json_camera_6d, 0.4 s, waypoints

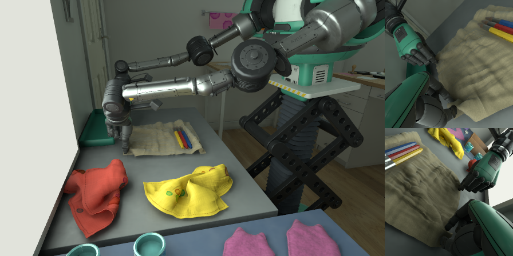R -248 -4 886, -7 92 38, 22 39 -89, 4, tips 15 33 124, 15 61 125, 6 44 74, -10 41 66, -21 39 59. L -209 63 737, -7 92 38, 22 38 -90, 0, tips 15 -37 124, 16 -57 125, 7 -43 68, -10 -41 61, -22 -39 55. Base. Camera 1089, 2 -92 -39
{"right": {"position": [-0.248, -0.004, 0.886], "rotation": [0.973, -0.022, 0.231, 0.221, 0.388, -0.895], "gripper": 0.004, "thumb": [0.015, 0.033, 0.124], "index": [0.015, 0.061, 0.125], "middle": [0.006, 0.044, 0.074], "ring": [-0.010, 0.041, 0.066], "little": [-0.021, 0.039, 0.059]}, "left": {"position": [-0.209, 0.063, 0.737], "rotation": [0.972, -0.023, 0.233, 0.224, 0.381, -0.897], "gripper": 0.000, "thumb": [0.015, -0.037, 0.124], "index": [0.016, -0.057, 0.125], "middle": [0.007, -0.043, 0.068], "ring": [-0.010, -0.041, 0.061], "little": [-0.022, -0.039, 0.055]}, "base": [0.000, 0.000, 0.000]}

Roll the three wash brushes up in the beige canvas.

{"right": {"position": [-0.249, -0.006, 0.892], "rotation": [0.973, -0.022, 0.231, 0.221, 0.388, -0.895], "gripper": 0.011, "thumb": [0.016, 0.027, 0.125], "index": [0.015, 0.067, 0.126], "middle": [0.006, 0.043, 0.074], "ring": [-0.010, 0.041, 0.066], "little": [-0.021, 0.039, 0.059]}, "left": {"position": [-0.208, 0.066, 0.731], "rotation": [0.972, -0.024, 0.232, 0.224, 0.381, -0.897], "gripper": 0.015, "thumb": [0.015, -0.024, 0.125], "index": [0.015, -0.070, 0.125], "middle": [0.007, -0.044, 0.072], "ring": [-0.010, -0.040, 0.065], "little": [-0.021, -0.040, 0.059]}, "base": [0.000, 0.000, 0.000]}
